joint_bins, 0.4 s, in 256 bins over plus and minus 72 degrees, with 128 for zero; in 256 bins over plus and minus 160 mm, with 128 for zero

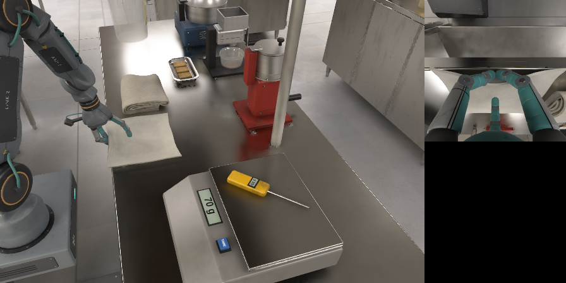R joints -56 24 130 -29 25 11, 305 302 24, 17 0 -99, 49 86 9, 43, tips 0 -8 147, 7 5 147, -61 35 149. Torso joints 531. Camera 397 -660 788, 21 73 -65, 96 -28 0

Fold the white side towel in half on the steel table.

128 128 128 128 128 128 39 128 128 128 128 128 128 144 118 128 128
